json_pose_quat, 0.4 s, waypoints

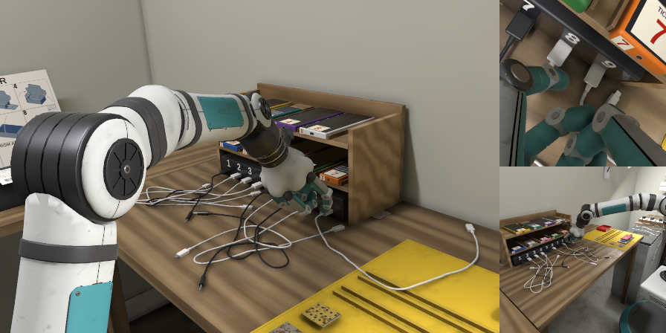R 625 343 41, 54 3 -84, -14 -98 -12, 33, tips 0 -34 146, -21 7 90, 16 21 147, 13 2 116, 10 -9 115. Base. Camera 103 -381 459, 45 83 -34, 86 -50 -7
{"arm": {"position": [0.625, 0.343, 0.041], "rotation": [0.038, -0.956, 0.083, -0.278], "gripper": 0.033, "thumb": [0.000, -0.034, 0.146], "index": [-0.021, 0.007, 0.090], "middle": [0.016, 0.021, 0.147], "ring": [0.013, 0.002, 0.116], "little": [0.010, -0.009, 0.115]}, "base": [0.000, 0.000, 0.000]}

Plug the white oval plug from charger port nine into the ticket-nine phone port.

{"arm": {"position": [0.604, 0.337, 0.056], "rotation": [0.029, -0.967, 0.080, -0.240], "gripper": 0.035, "index": [-0.020, 0.007, 0.093], "ring": [0.010, -0.013, 0.100], "little": [0.016, 0.005, 0.099]}}
